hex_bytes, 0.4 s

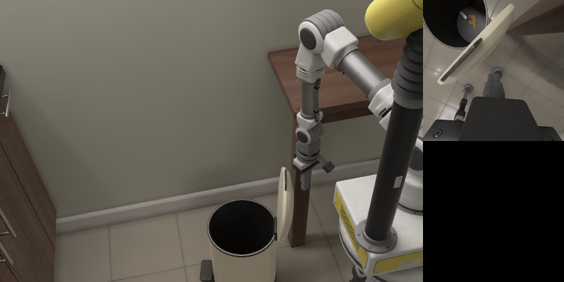R 203 1293 1075, 0 100 0, 81 0 59, 0. Camera 1864, -5 70 71, 100 7 0

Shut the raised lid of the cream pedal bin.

8697927DE800800800FEB
